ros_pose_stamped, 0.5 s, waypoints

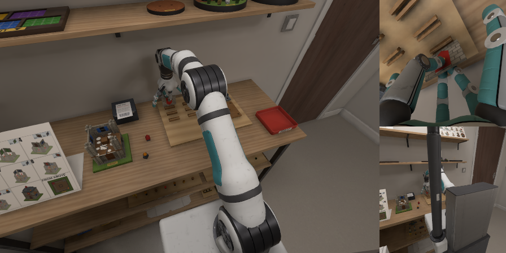R 762 47 87, 8 0 -100, 100 2 8, 2, tips 0 -8 146, 89 -29 145, 6 8 148, -6 8 148, -89 -29 145. Base. Head -18 49. Camera 17 163 717, 62 -20 -76, -30 -95 0
pose: {position: {x: 0.7619, y: 0.0470, z: 0.0871}, orientation: {x: 0.698, y: 0.715, z: 0.030, w: 0.027}}
gripper: {position: 0.0020}
thumb: {thumb_x: 0.0000, thumb_y: -0.0076, thumb_z: 0.1456}
index: {index_x: 0.0888, index_y: -0.0287, index_z: 0.1451}
middle: {middle_x: 0.0062, middle_y: 0.0075, middle_z: 0.1481}
ring: {ring_x: -0.0059, ring_y: 0.0076, ring_z: 0.1477}
little: {little_x: -0.0891, little_y: -0.0289, little_z: 0.1449}
base: {forward: 0.0000, left: 0.0000, turn_left: 0.000}
head: {pan: -0.309, tilt: 0.862}

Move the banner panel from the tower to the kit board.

pose: {position: {x: 0.7615, y: 0.0476, z: 0.0744}, orientation: {x: 0.700, y: 0.713, z: 0.024, w: 0.021}}
gripper: {position: 0.0000}
thumb: {thumb_x: 0.0000, thumb_y: 0.0017, thumb_z: 0.1401}
index: {index_x: 0.0889, index_y: -0.0287, index_z: 0.1450}
middle: {middle_x: -0.0019, middle_y: -0.0016, middle_z: 0.1416}
ring: {ring_x: 0.0030, ring_y: -0.0017, ring_z: 0.1405}
little: {little_x: -0.0898, little_y: -0.0293, little_z: 0.1450}
base: {forward: -0.0002, left: -0.0002, turn_left: 0.000}
head: {pan: -0.306, tilt: 0.861}
